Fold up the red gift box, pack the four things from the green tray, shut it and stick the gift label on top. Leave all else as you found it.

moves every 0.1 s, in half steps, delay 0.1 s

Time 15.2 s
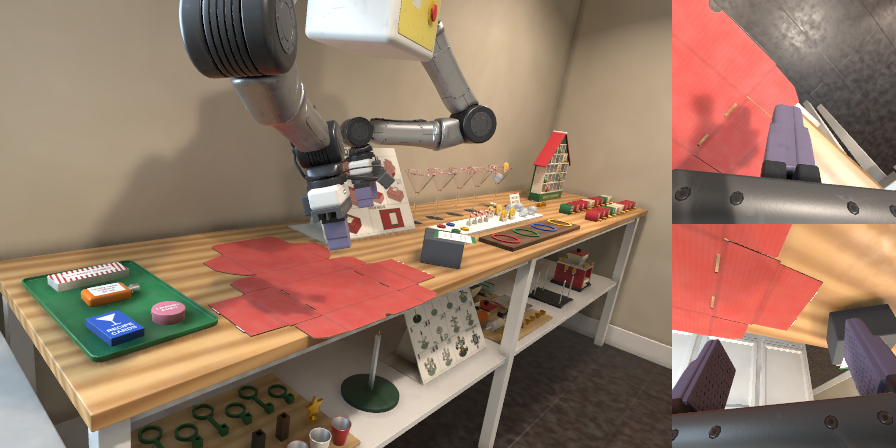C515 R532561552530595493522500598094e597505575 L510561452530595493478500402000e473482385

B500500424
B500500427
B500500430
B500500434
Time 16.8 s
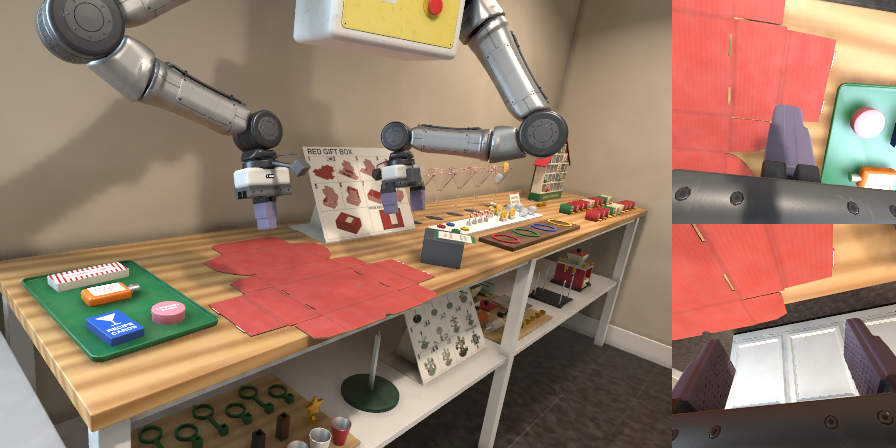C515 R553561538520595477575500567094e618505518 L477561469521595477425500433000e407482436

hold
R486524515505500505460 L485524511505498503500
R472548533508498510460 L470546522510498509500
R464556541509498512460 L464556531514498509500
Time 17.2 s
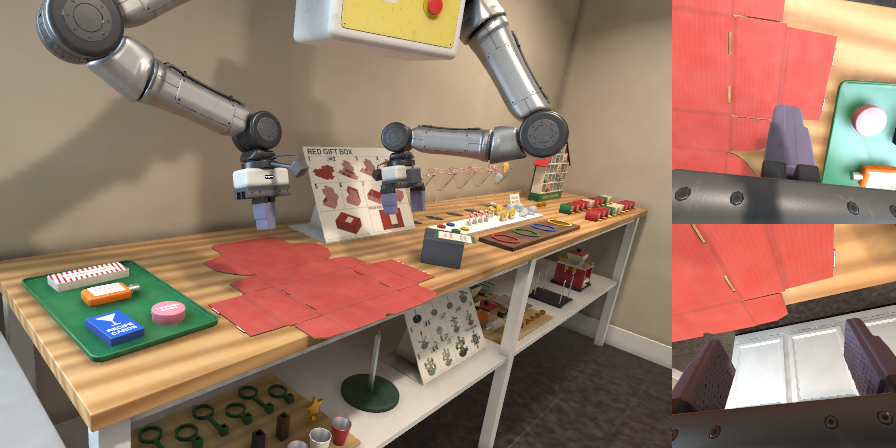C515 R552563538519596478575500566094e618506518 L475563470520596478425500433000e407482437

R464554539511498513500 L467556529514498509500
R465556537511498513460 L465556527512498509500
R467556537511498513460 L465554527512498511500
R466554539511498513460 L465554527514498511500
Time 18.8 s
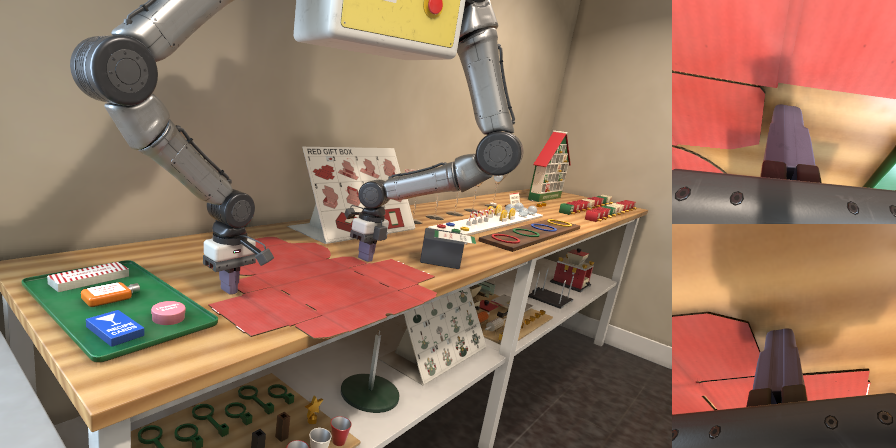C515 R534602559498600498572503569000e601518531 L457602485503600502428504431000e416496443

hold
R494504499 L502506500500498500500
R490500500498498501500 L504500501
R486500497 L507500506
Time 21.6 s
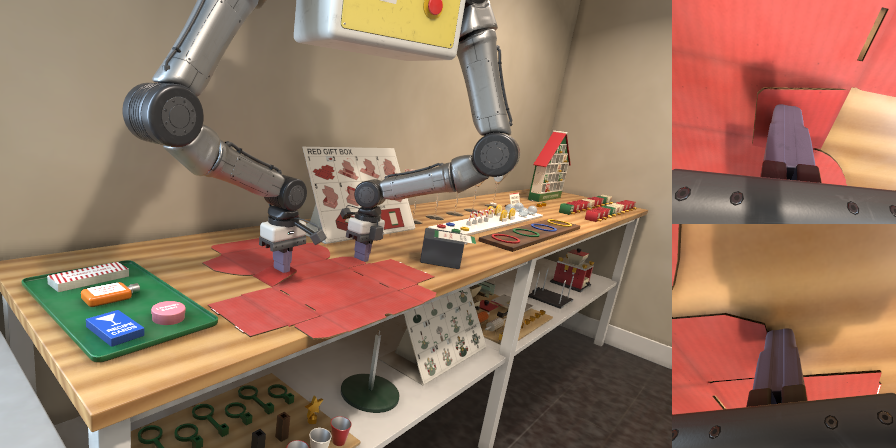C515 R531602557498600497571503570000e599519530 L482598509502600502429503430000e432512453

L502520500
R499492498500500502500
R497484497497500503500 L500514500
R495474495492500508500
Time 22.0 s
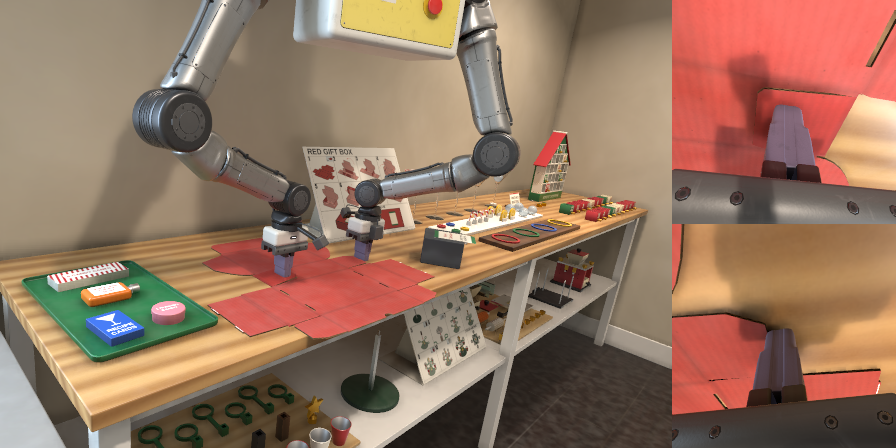C515 R531601557497600497571504570000e600519530 L482600510500600500429500430000e435514456

R492468492487500513500
R489464487484500517500
R483464484481500520500
R480466479479500522500
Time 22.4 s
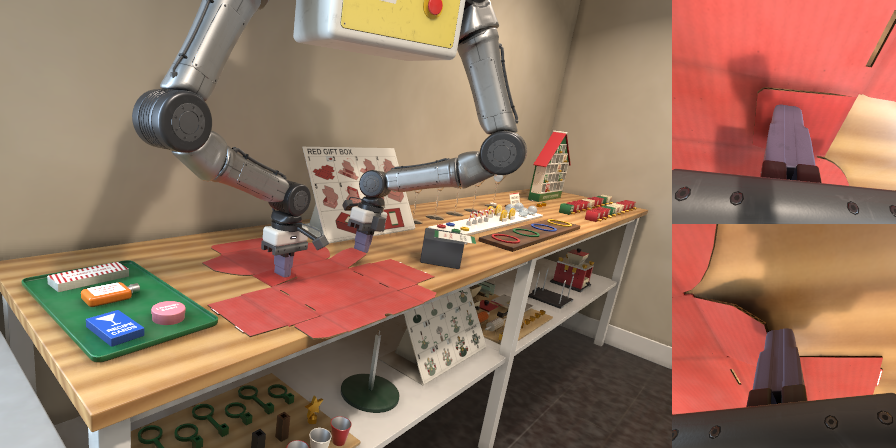C515 R529594556488599488570517569000e604518531 L482600510500600500429500430000e435514456

R477470476479500522500
R475480474479500520500
R474488471481500520500
R470496470484500517500
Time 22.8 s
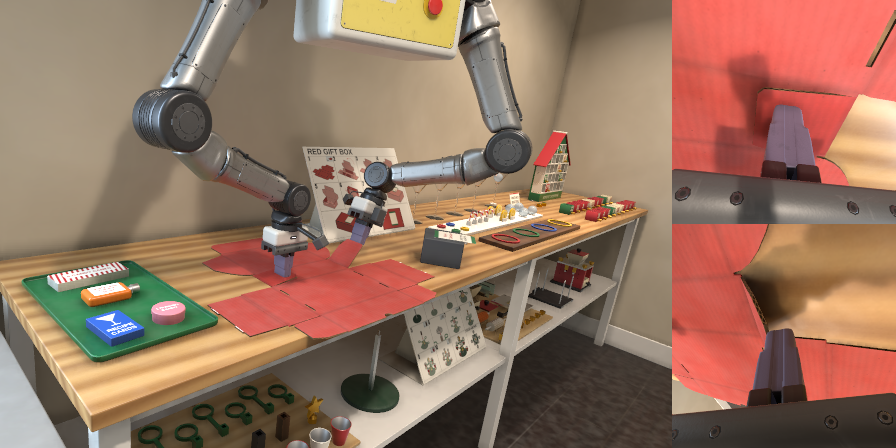C515 R526588552474593474566537565000e607516532 L482600510500600500429500430000e435514456

R469504466489500512500
R465498465503500497500
R462498458517500481500
R455506455524500475500
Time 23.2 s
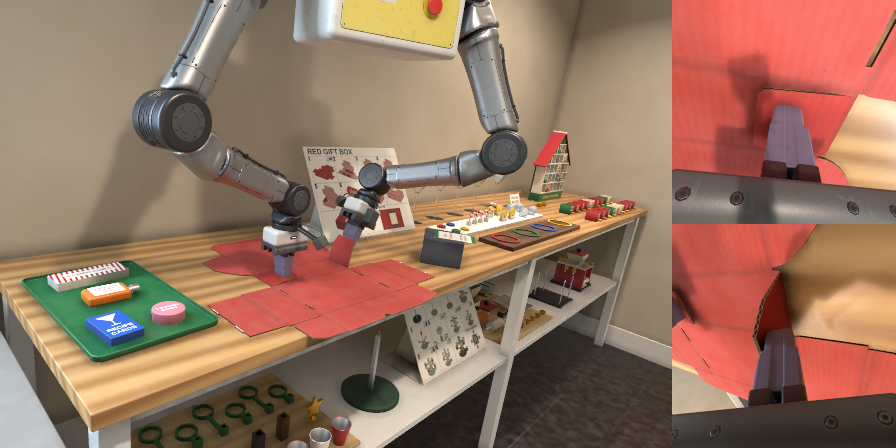C515 R518588545471591471565540564000e604517530 L482600510500600500429500430000e435514456

R458520458527500473500
R465530463529500472500
R474538471527500473500
R482542481521500480500
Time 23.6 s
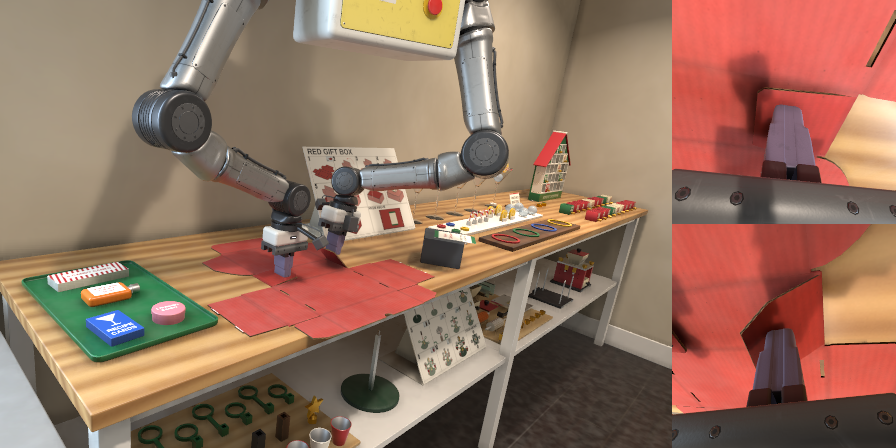C515 R510593536491599491571513569000e590519520 L482600510500600500429500430000e435514456

R490540491516500485500
R497526497
R500512500
R502510500500500500500
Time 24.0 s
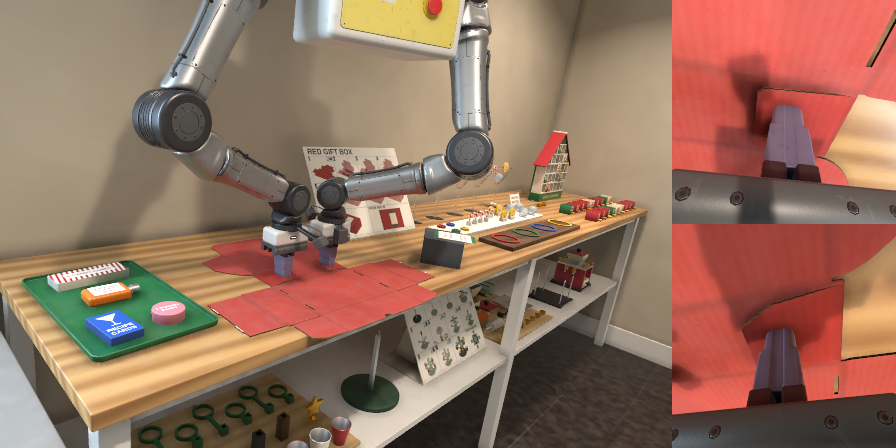C515 R507600534500600500571500570000e580520517 L482600510500600500429500430000e435514456

R502508500
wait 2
R502462500 L500468498
R506418501 L501424496e474480480
R517406496 L502406482
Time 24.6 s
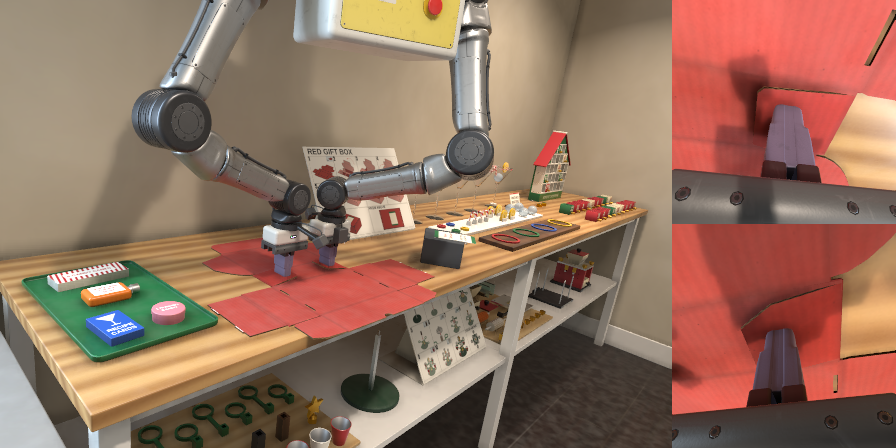C515 R508597535500600500571500570000e581520516 L482597510500600500429500430000e434514455

R538424494 L504420464
R573456486 L514452431
R597482481 L518480406
R610494478 L521492390500500498500e491452442
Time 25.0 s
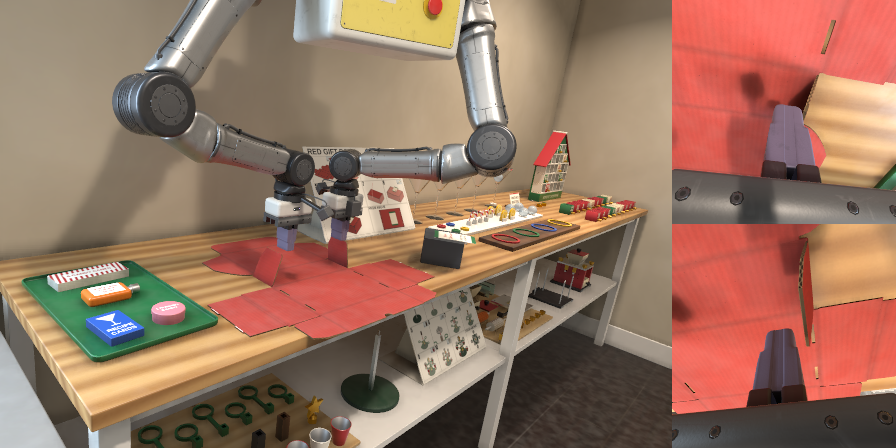C515 R516581533500600500571500570000e592515511 L483581502500600500429500430000e430507447

R611496481498500501500 L522494388502500499500e490452444
R609498480 L521496390e496454448
R609502480 L523500392e501456453
R604514477 L522512396500500498500e507464463
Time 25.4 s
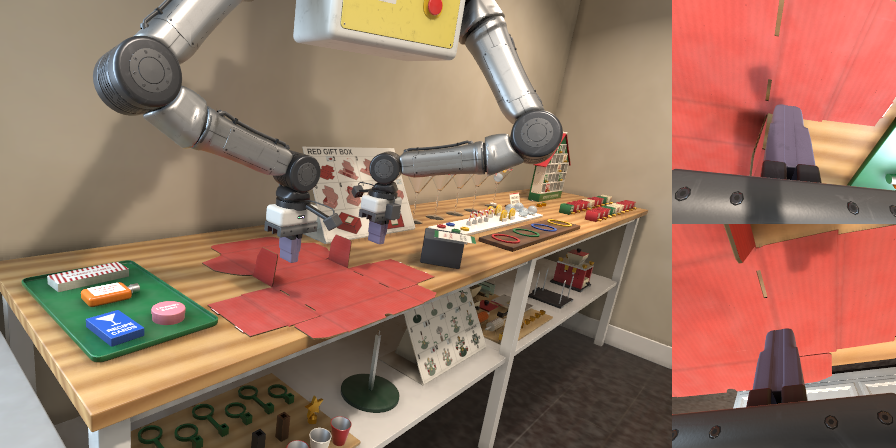C515 R539580528499600499571502570000e614505511 L488580478501600501429501430000e429497434

R597528479500500502500 L523528401e515476469
R591546478 L524546407e526488477
R587558477498500501500 L526558414502500499500e534500485
R571564477 L521564429
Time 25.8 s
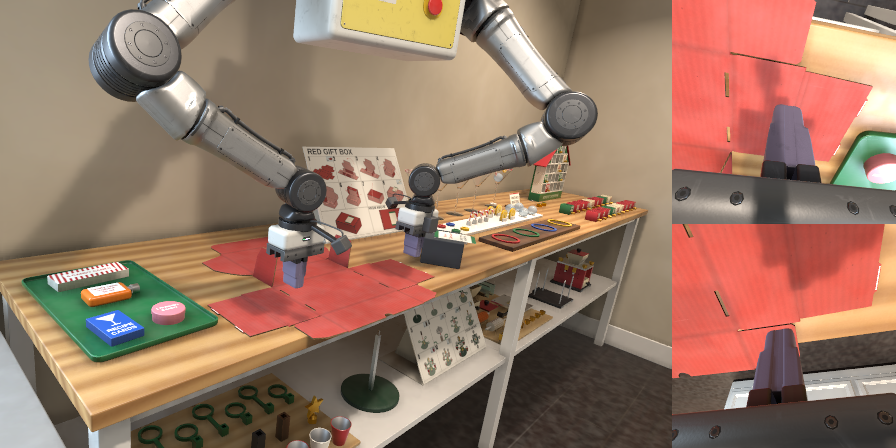C515 R560585523498600499571502570000e628494513 L493585457502600501429502430000e432491428

R555564482 L515566444
R527558490 L511558472
R505546495 L508544494
R493524494 L504524509
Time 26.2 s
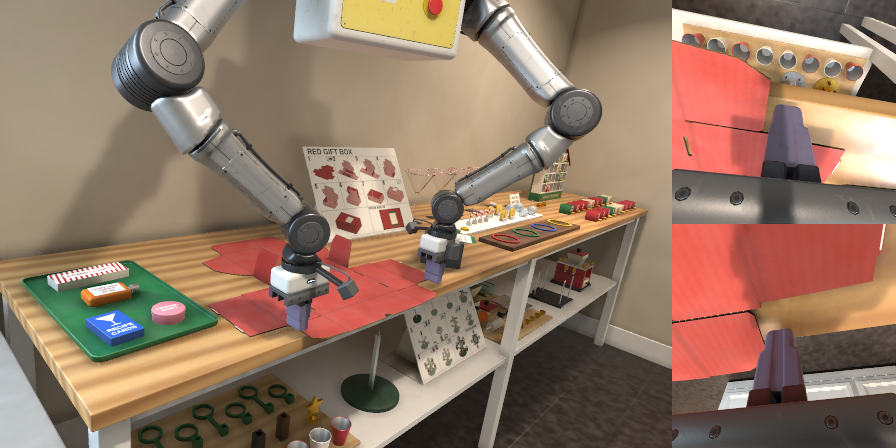C515 R572599519498600498571503570000e630494515 L496599444502600502429503430000e440495427

R492508492 L506508510
R492500492e496506501 L508500508
R493500494 L507500506
hold
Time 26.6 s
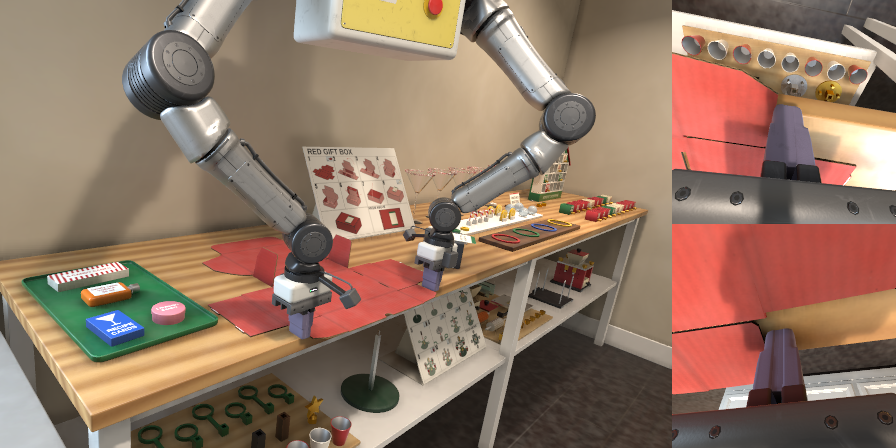C515 R571602518498600498571503570000e627496514 L498602446502600502429503430000e443497428

R499500498 L503500503
L501500502500500498500
hold
hold
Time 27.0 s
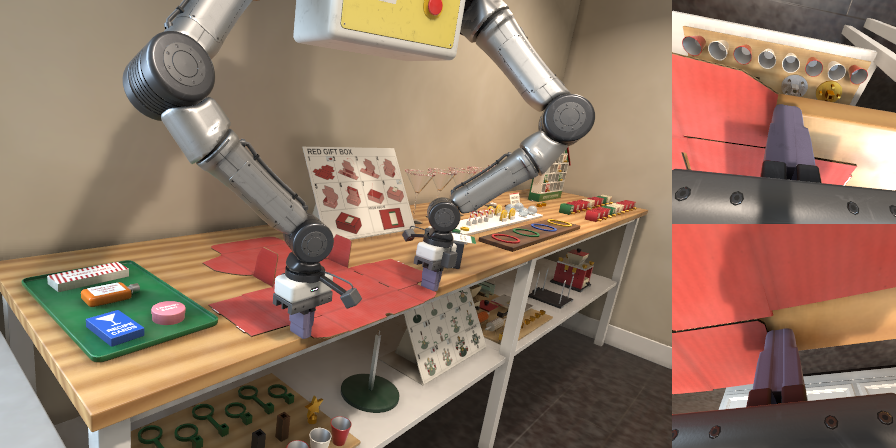C515 R570602518498600498571503570000e627496514 L498602446502600502429503430000e443497428

R497500495 L505492505502500499500
R495500495498500501500 L508484508505500495500
L510474510508500492500
L511468513513500487500
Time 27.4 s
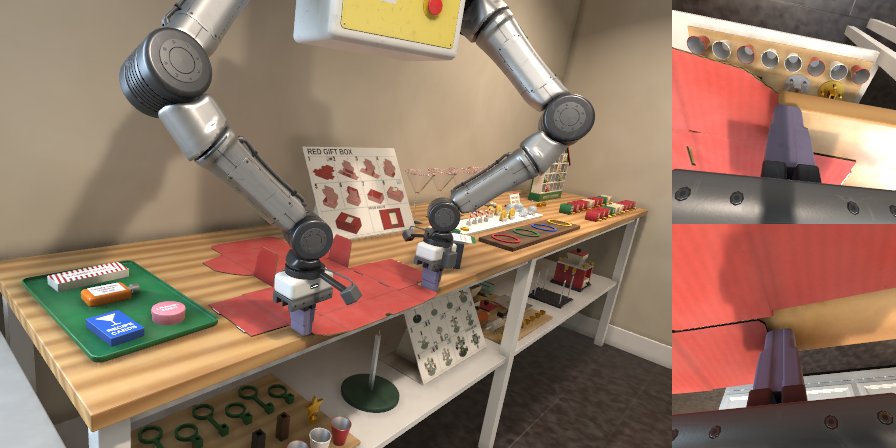C515 R570602518498600498571503570000e627496515 L498600447504600504429505430000e442496428

L515464516517498481500e475480492
L520464519519498480500e475480492
L523466524521500478500
L527472527524500477500
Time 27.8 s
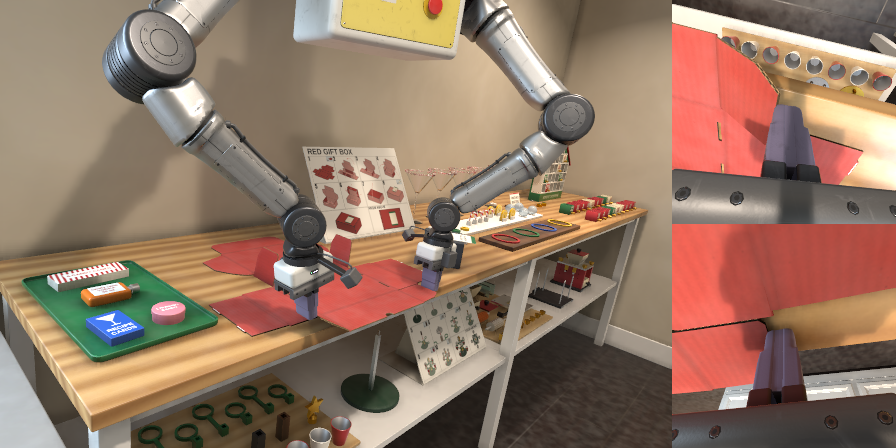C515 R571602518498600498571503570000e627496515 L500592449515598515431522431000e437491426

L528482529523500479500
L528490531521500480500
L530498531516500483500
L530504531511500488500
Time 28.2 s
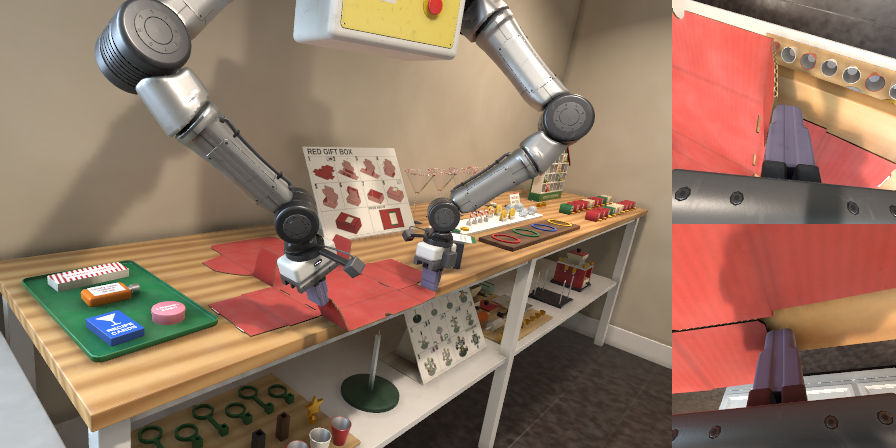C515 R570602517497600497571504570000e627496515 L505588454530591530435542436000e436488423

L533498534497500503500
L540498542481500518500
L547508546474500525500e545554535
L545520543473500527500e561556539
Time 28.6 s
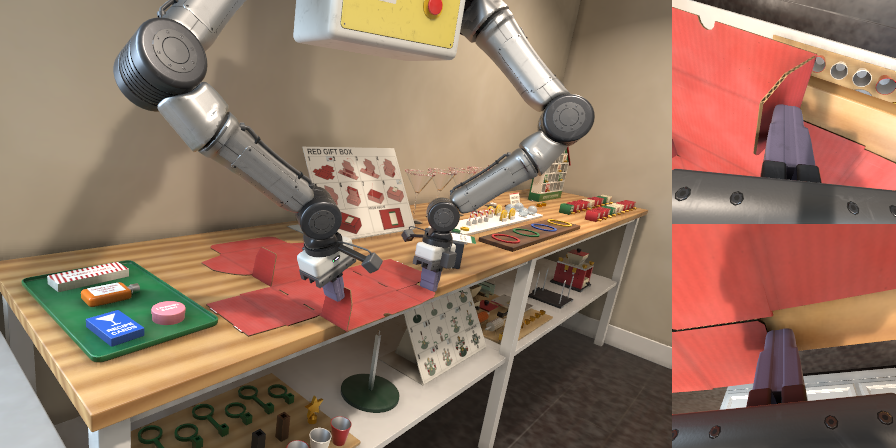C515 R570602517497600497571504570000e627496514 L513588462524594524433534434000e441494426

L537530535473500527500
L531538528471500526500
L520542519477500521500
L511542513484500515500
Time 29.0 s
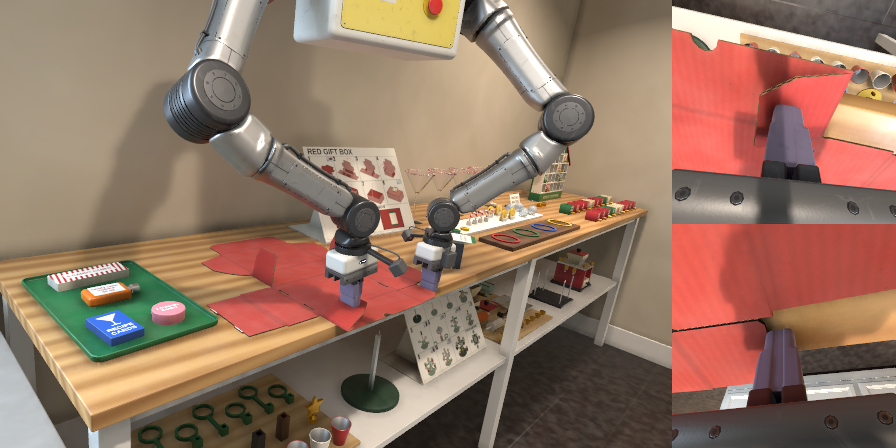C515 R570602517497600497571504570000e627496515 L521595469505600505429508430000e455504434

L503532505492500508500
L500520500
R499492498500500502500
R497484495497500503500
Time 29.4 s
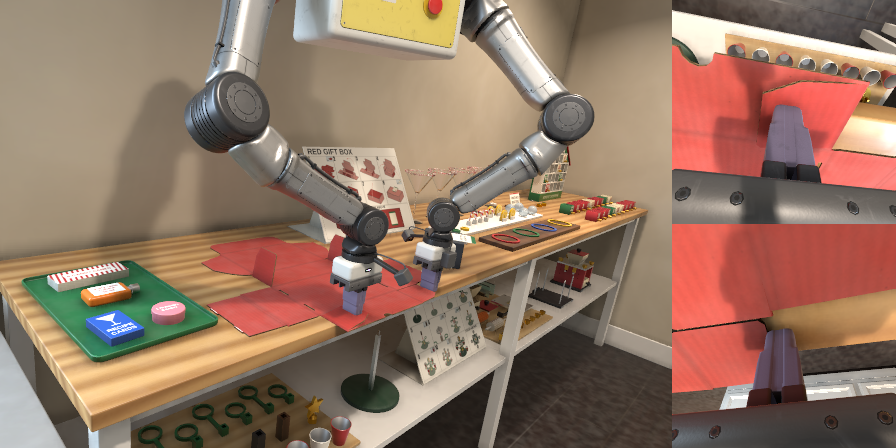C515 R570602517497600497571504570000e627496515 L522599470500600500429500430000e462508438

R494474492492500508500
R492466490487500511500
R489462487484500517500
R483464484481500520500
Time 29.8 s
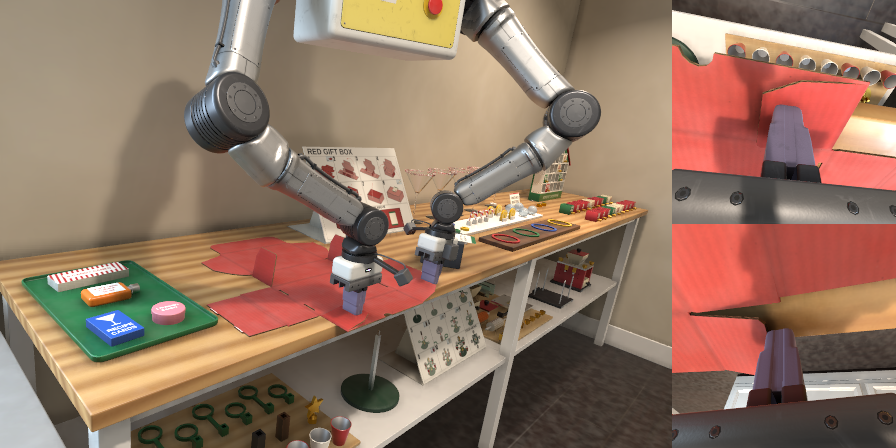C515 R569596516491599491571512570000e631494517 L522599470500600500429500430000e462508438

R480466479479500522500
R477470476479500522500
R473478473479500522500
R472488471479500520500
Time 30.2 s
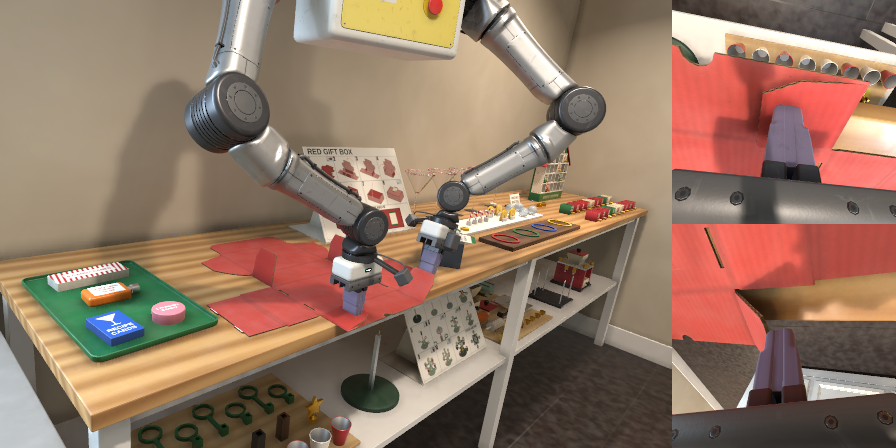C515 R566589513477595477567533566000e637491525 L522599470500600500429500430000e462508438

R470496470482500516500
R470502470490500510500
R469498466505500497500
R460496458518500484500
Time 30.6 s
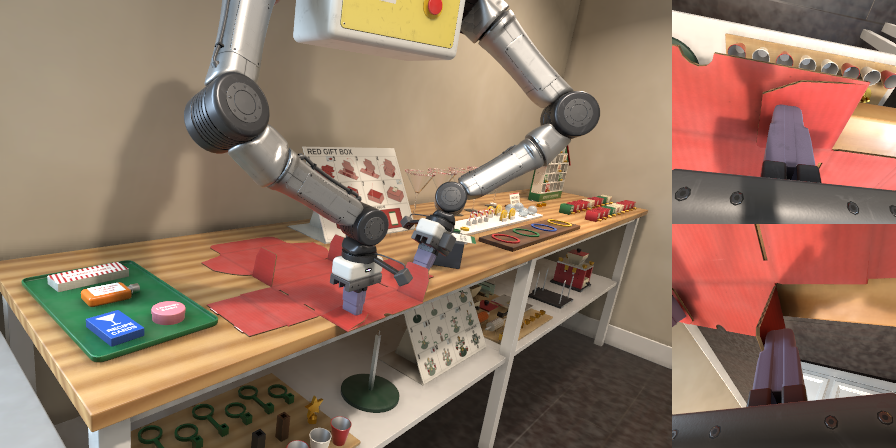C515 R560589507468589468564545563000e636493530 L522599470500600500429501430000e462508438

R455506453524500475500
R460520460527500471500
R465532465529500472500
R474538471527500473500
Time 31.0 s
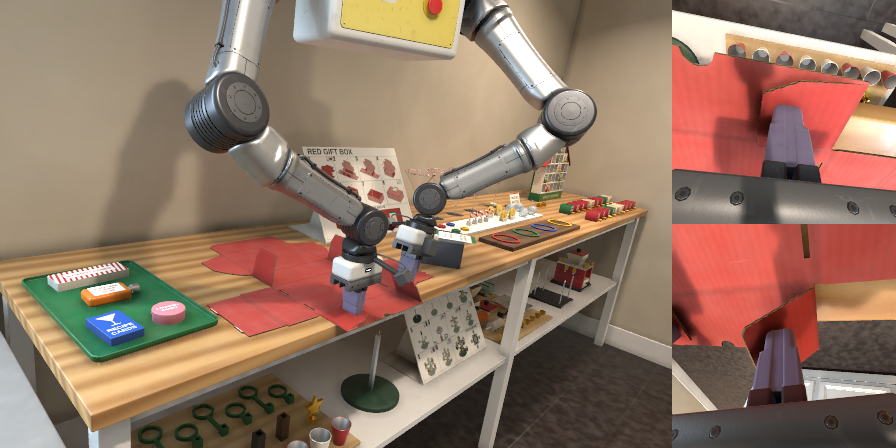C515 R550591498485598485570522568000e624495507 L522599470500600501429501430000e462508438

R482542481522500476500
R490540490516500483500
R497526497
R500512498503500497500
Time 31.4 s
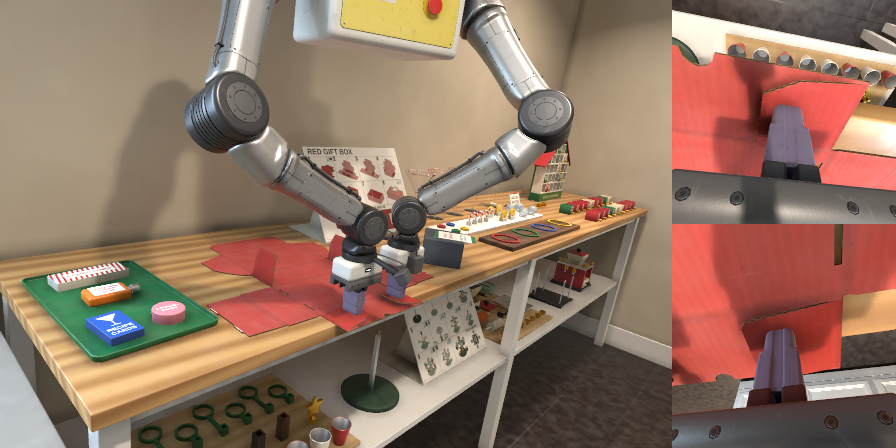C515 R546600494499600499571501570000e608498494 L522599470500600501429501430000e462508438

R502508500
hold
hold
R502462500e523484499 L498472500
R501418502500498500500 L500430500
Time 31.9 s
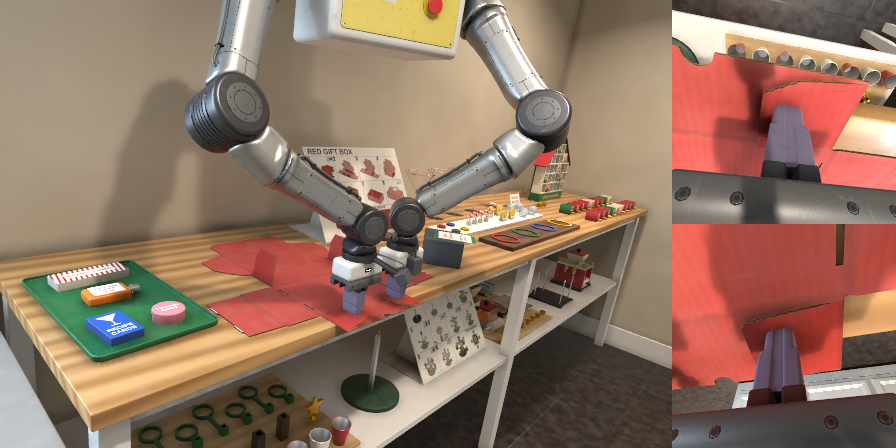C515 R546600494500600500571500570000e606498494 L522599470500600501429501430000e462508438

R495404503500494500500 L507408497500504500500e481472469
R486422509500484500500 L509416496500508500500e485478476
R473454520500466500500 L515448497500526500500e494494492
R463484526500452500500 L524480495500544502500e502510511
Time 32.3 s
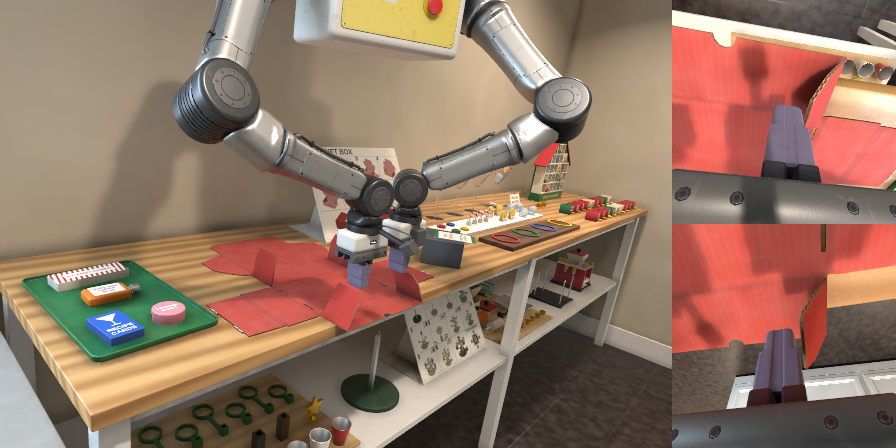C515 R545583495500600500567500574000e613491492 L523583470500600500427500432000e458503432

R456500531500444500500 L530500497501552502500e507520522
R454506530500442500540 L532506495500554502500e510520527
R455510527500444500540 L532512495500554502500e514522530
R455514525498444500540 L531514499500552500500
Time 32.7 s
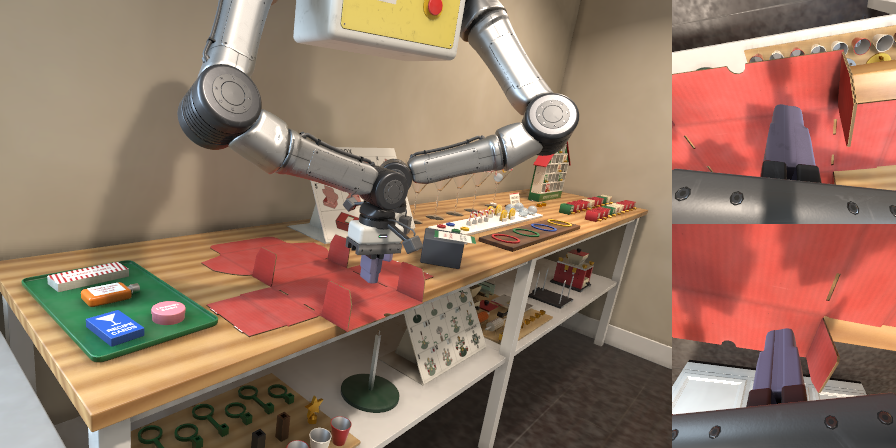C515 R536581501500600500534500594000e610500500 L529581468499600500408499462000e460507436

R456520523498444500540 L527518500500552500500
R454524520500444502540 L525518500500554500500
R457528519500444502540 L522522501500554502500
R457530517500442500540 L524524503500554502500
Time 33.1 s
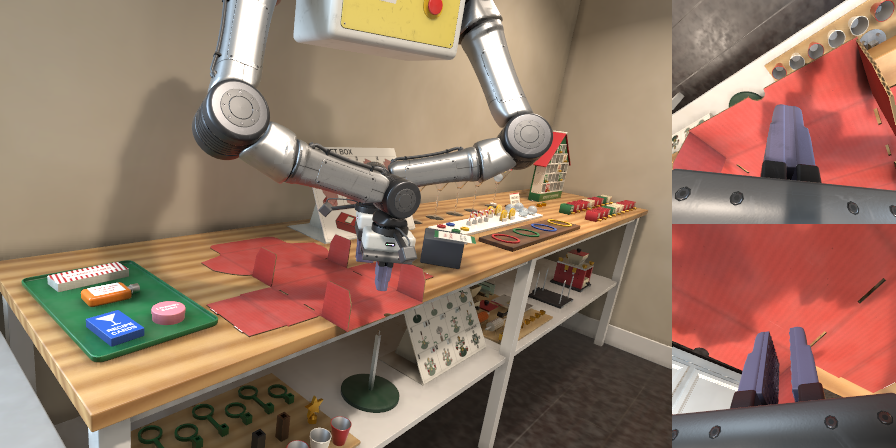C515 R527585506500600500493500600018e603510510 L535585468499600501400499501000e463511442

R457530517500442500533 L523526505500552502500e512526544
R455530516500444500500 L521528505500552500500
R459530517500444500500 L519530504500554500500
R461532516498448500500 L520528503498552501500
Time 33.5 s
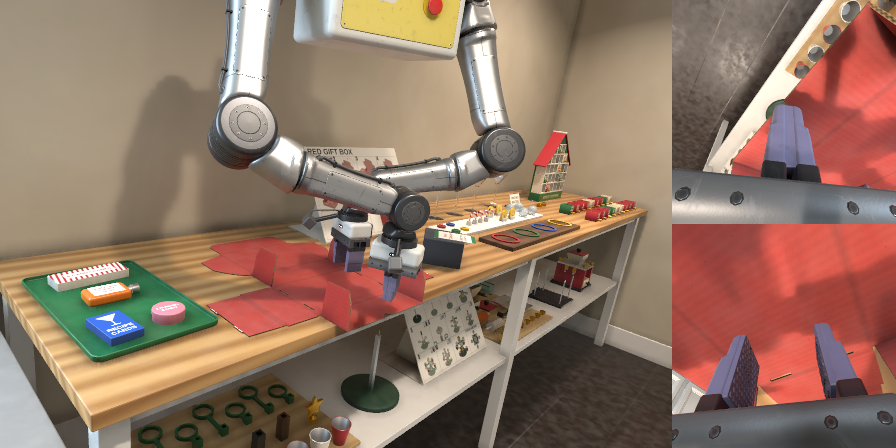C515 R518591510500600500452500588054e594519521 L540590469498600502408497540000e466516451

R475540511498466500500 L520530503498546501500
R487546505500484500500 L515534506500538500500
R496542499 L507536504500522500500
R498532500 L500534502500508500500
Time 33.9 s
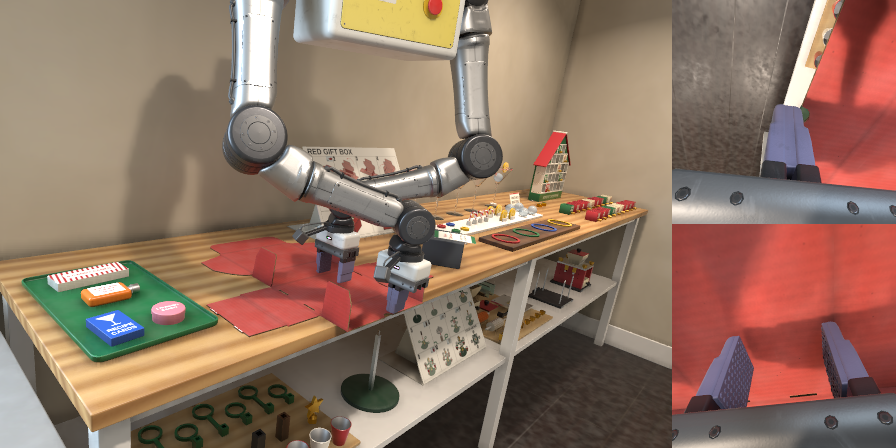C515 R512600512501600500430501571060e586523528 L544597470498600502427497569000e470519458

R500522500 L495522505
L488508507
L488500509
L486500509
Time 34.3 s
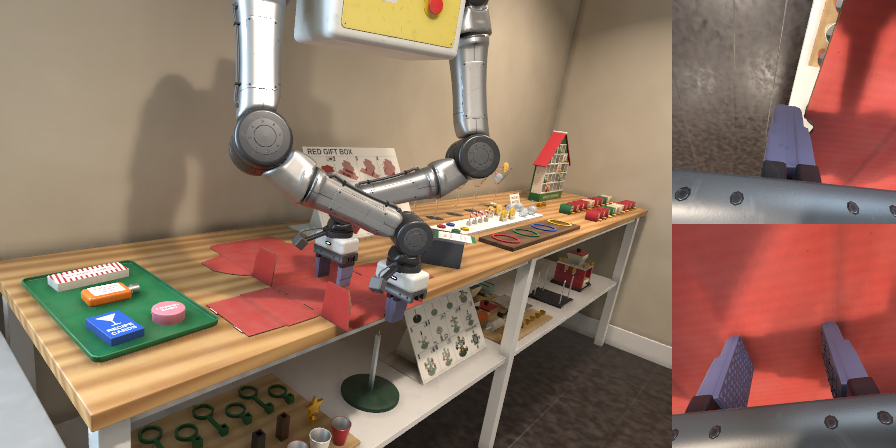C515 R512601512500600500430500571060e584523528 L543602471498600502430497571000e471520460

hold
L490500506
hold
hold
L487494505503500503500
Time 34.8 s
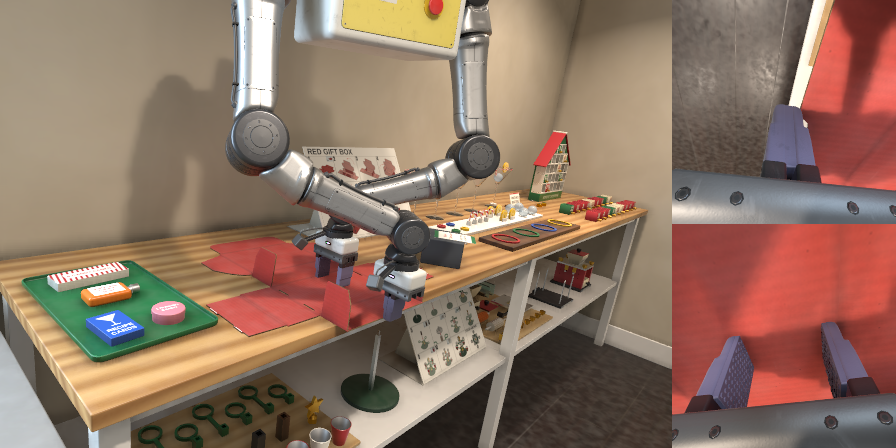C515 R512601512500600500430500571060e584523528 L543602472499600502430498571000e470520461

L485484505505500505500
L484476509508500510500e493498496
L485470511513498513500e499498498
L482466514518498519500
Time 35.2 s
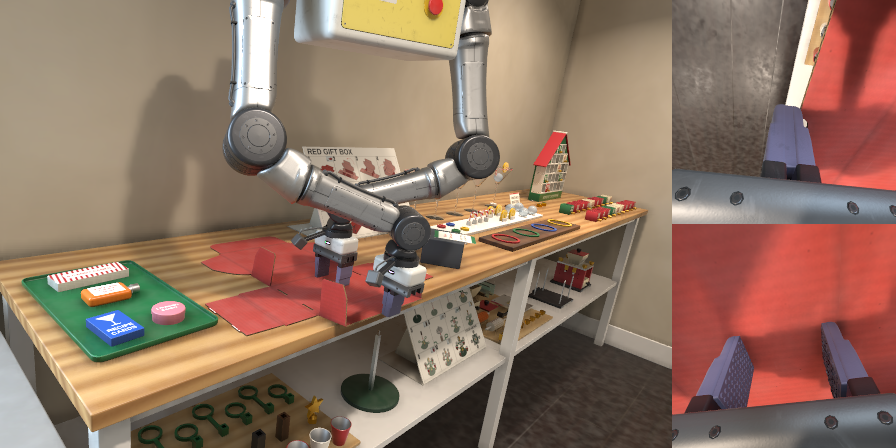C515 R511601512500600500430500571060e584523528 L542599472496600504430494571000e469520460

L477466519520500521500
L474466523521500523500
L474470523522498521540
L487474511516498518540
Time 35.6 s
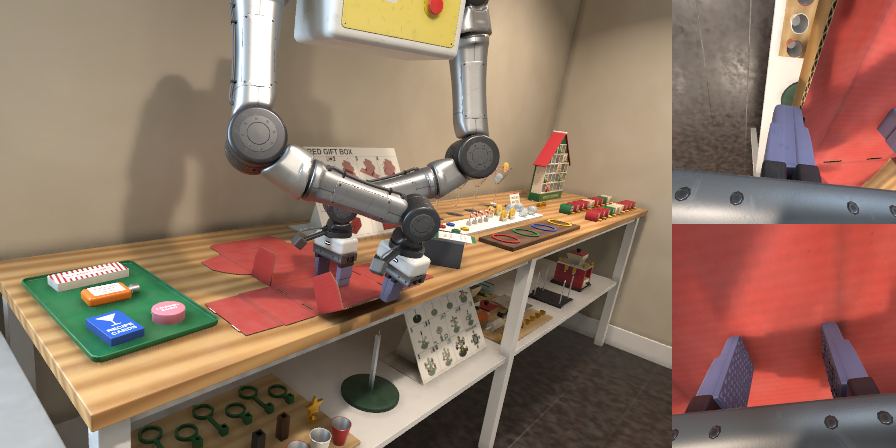C515 R511601512500600500430500572060e584523528 L539591474484597517432477570000e470519458

L501478496511500513540
L511496486508500508540
L511516486506500508540
L506526493507500506537
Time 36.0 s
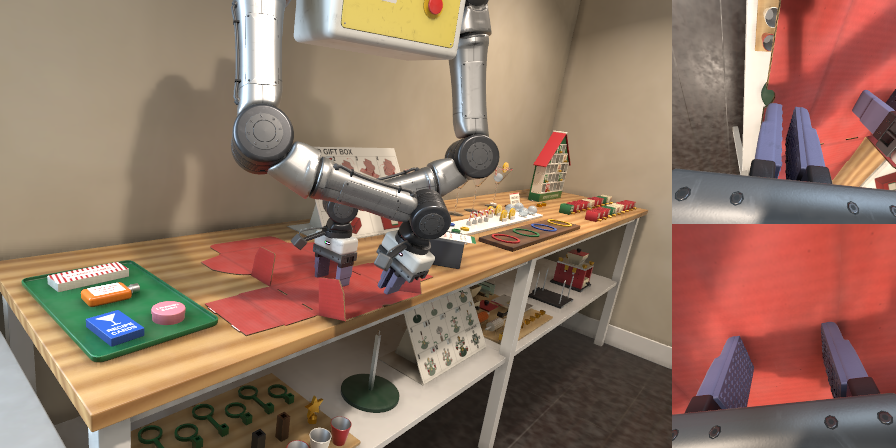C515 R511601512500600500430500572060e584523528 L539588474475593526435464566013e473518456

L500528498505500503500
L494528501503500503500
L493522504503500503500
L492512506503500505500
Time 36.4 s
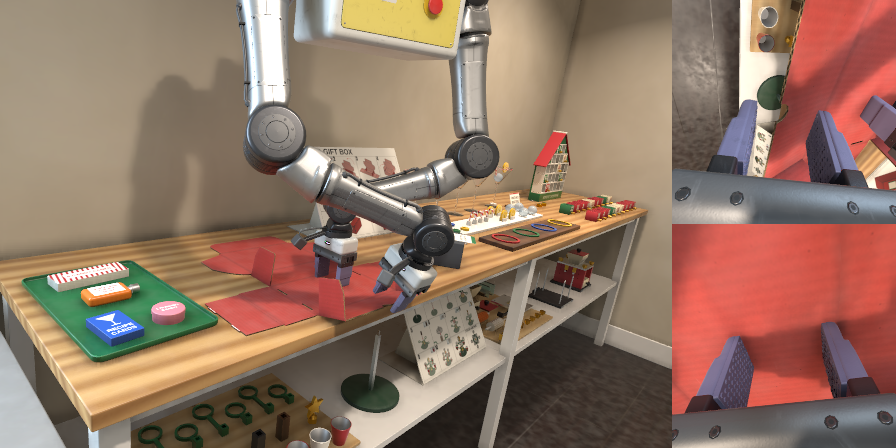C515 R511601512500600500430500572060e584523528 L540594474472591530436459565049e478518458

L490504508
L485502511
L480500514
L482496516
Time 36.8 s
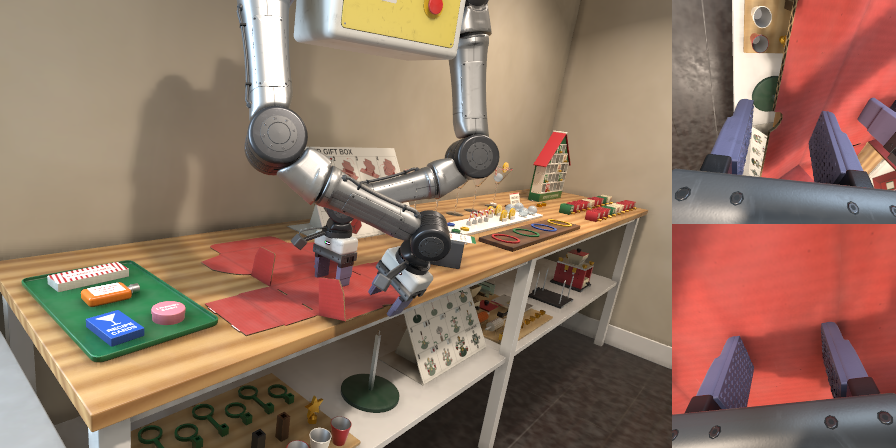C515 R511601512500600500430500572060e584523528 L538595476470590531437457564050e478519459

L482494516e478508507
L482486516499500498500e472508506
L477482519495500495496
L472482524488498489500
